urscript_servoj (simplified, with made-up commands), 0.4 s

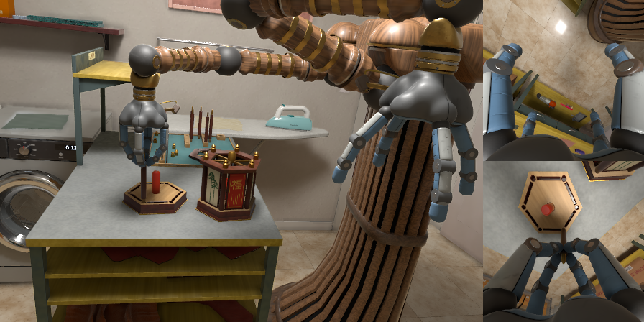R joints -8 90 -89 58 89 -91 -25, 733 217 168, 0 -1 -100, 0 100 -1, 9, tips 0 -15 176, 15 0 176, 0 14 176, -14 0 176. L joints 10 110 75 126 -115 -90 -49, 202 656 340, 0 0 -100, 0 -100 0, 195, tips 0 110 179, 110 0 179, 0 -110 179, -110 0 179. Torso joints 329. Base. Camera 511 1218 544, -6 -94 -33, -99 2 10
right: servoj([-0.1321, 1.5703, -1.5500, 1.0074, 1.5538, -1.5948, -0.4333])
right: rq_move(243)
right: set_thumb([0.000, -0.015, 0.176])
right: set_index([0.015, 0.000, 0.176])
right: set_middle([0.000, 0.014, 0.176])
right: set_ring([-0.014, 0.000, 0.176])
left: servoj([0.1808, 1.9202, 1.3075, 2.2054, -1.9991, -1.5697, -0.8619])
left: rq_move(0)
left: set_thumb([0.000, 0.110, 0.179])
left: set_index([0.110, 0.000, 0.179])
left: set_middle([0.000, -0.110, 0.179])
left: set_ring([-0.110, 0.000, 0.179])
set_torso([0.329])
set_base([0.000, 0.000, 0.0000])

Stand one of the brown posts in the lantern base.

right: servoj([-0.1347, 1.5442, -1.5548, 0.9995, 1.5347, -1.5775, -0.4383])
right: rq_move(255)
right: set_thumb([0.000, 0.004, 0.164])
right: set_index([-0.012, -0.004, 0.157])
right: set_middle([0.002, -0.012, 0.158])
right: set_ring([0.013, 0.003, 0.157])
left: servoj([0.1794, 1.9190, 1.3079, 2.2039, -1.9987, -1.5703, -0.8589])
set_base([0.000, 0.000, 0.0002])
